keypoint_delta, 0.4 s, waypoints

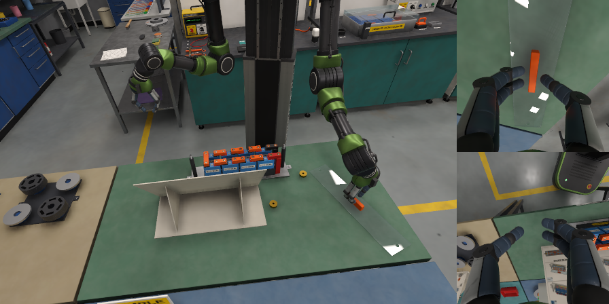R -388 593 928, 0 100 -1, 100 0 3, 29, tips 0 -23 145, 12 22 146, -12 22 146. L 423 811 580, -1 100 0, 91 1 42, 25, tips 0 21 145, 12 -21 146, -12 -21 146. Base. Camera 859, -5 69 73, 100 7 0

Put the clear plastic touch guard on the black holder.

R500500500t500500500i500499500m500499500 L501522500488499494513499505t500492500i500506500m500506500 B500500499
